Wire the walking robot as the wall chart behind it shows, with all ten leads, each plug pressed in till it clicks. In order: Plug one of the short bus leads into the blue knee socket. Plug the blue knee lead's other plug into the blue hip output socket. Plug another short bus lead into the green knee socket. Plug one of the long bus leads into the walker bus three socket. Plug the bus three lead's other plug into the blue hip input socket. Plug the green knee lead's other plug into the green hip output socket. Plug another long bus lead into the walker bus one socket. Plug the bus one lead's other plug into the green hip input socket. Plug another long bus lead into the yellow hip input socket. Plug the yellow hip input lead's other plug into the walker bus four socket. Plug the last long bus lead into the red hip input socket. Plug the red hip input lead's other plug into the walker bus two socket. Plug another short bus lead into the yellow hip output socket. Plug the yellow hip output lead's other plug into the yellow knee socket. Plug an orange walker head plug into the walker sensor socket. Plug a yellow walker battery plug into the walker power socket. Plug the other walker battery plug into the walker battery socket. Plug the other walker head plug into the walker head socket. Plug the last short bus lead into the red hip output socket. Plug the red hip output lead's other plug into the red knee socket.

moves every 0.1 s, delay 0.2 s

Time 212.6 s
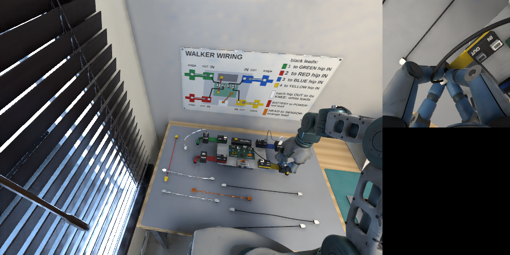C549 R602677349500600500515500599013t500482658i511500658m500514658r483500660e593566294

R500502504i497500500
R500502503i496500499
Ri494500499
Ri492500497
Ri490500496
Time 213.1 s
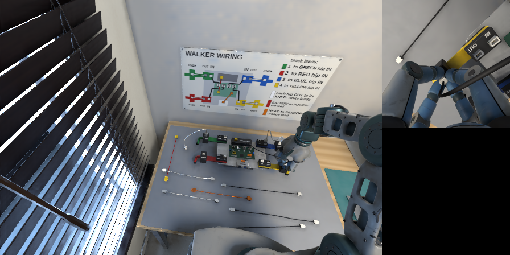C549 R603677351500600500515500599013t500482658i511500659m500514658r483500660e593566296

Ri490500495
Rt500505500i497500499m500496500
Rt500506500m500495500
Rt500506500m500494500
Rt500501499m500493499
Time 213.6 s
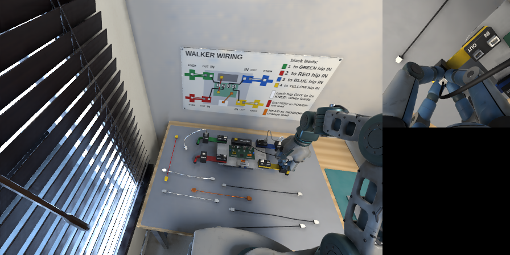C549 R603677351500600500515500599008t500485659i511500659m500512659r482500660e593566296

Rt500509495i485500492m500488493r516500492
Rt500517490i472500482m500477484r529500483
Rt500525484i462500471m500468474r539500472
Rr539500472
Rt500523485m500469476
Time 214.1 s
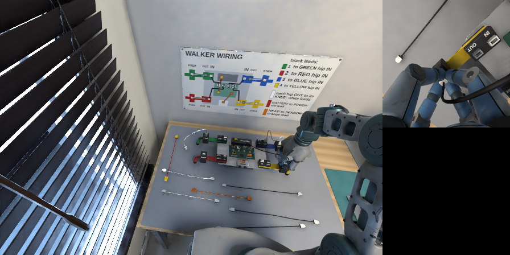C549 R603677351500600500515500599002t500487657i509500659m500508657r484500659e593566296

R500498499r538500473
R500494498
R500490498
R500488500
R500490501
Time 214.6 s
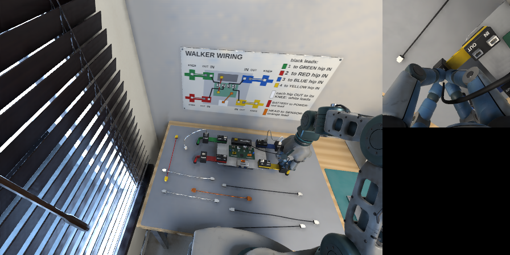C549 R603674350500600500515500599002t500487657i509500659m500508657r484500659e593565294

hold
hold
R500500500
hold
Rt500521488i506500500m500470477r494500500
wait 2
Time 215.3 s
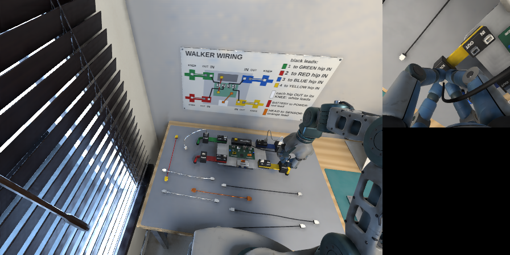C549 R603672351500600500515500599002t500487657i509500659m500508657r484500659e592564293

Ri506500500r494500499
Ri506500500r494500499
Ri506500500r494500500
Ri507500500r491500501
hold
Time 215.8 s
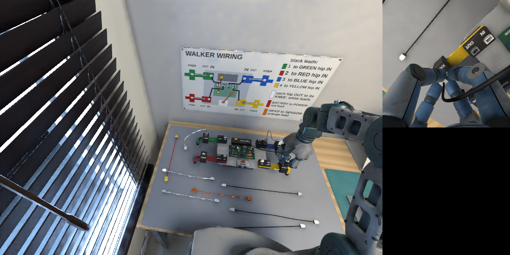C549 R603672351500600500515500599002t500487657i519500658m500509657r474500658e592564293

hold
hold
hold
R497489505i505500501r490500501
R494477511
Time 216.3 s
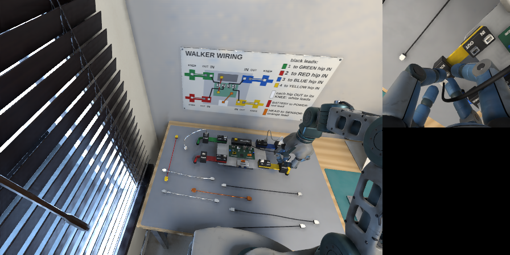C549 R603672351500600500515500599002t500487657i524500658m500509657r467500659e592564293

R490469518r490500501
R487468523r491500500
R482472531
R479479538e491508524
R476486542
